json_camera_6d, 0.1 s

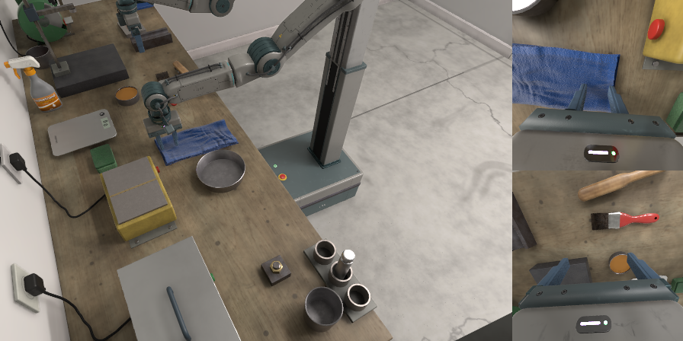R -456 -499 1317, 0 62 79, 42 71 -56, 110. L -303 -93 1187, 0 62 79, -91 33 -26, 40. Camera 910, 0 -62 -79
{"right": {"position": [-0.456, -0.499, 1.317], "rotation": [0.907, -0.332, 0.260, 0.421, 0.713, -0.561], "gripper": 0.110}, "left": {"position": [-0.303, -0.093, 1.187], "rotation": [0.420, 0.712, -0.563, -0.907, 0.332, -0.258], "gripper": 0.040}}

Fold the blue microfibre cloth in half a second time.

{"right": {"position": [-0.456, -0.498, 1.317], "rotation": [0.907, -0.331, 0.260, 0.421, 0.713, -0.561], "gripper": 0.110}, "left": {"position": [-0.300, -0.084, 1.197], "rotation": [0.442, 0.706, -0.554, -0.897, 0.345, -0.277], "gripper": 0.040}}
